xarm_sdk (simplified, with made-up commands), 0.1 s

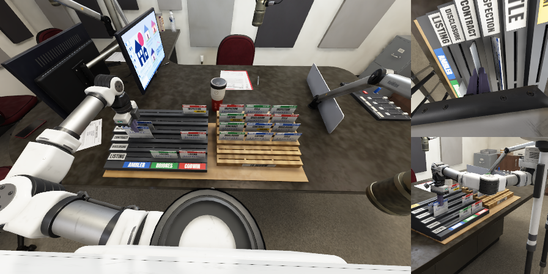R 655 337 149, 0 0 -100, 100 1 0, 1. Base. Head 2 52. Camera 245 2 633, 61 2 -79, 3 -100 0
arm.set_servo_cartesian([655.1, 337.4, 149.2, -179.7, 0.3, 90.4])
arm.set_gripper_position(9)
base.move(0.0, 0.0, 0.0)
head.move(1.7, 52.4)

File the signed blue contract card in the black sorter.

arm.set_servo_cartesian([654.4, 338.0, 137.0, -179.7, 0.3, 90.4])
arm.set_gripper_position(1)
base.move(-0.1, 0.1, 0.0)
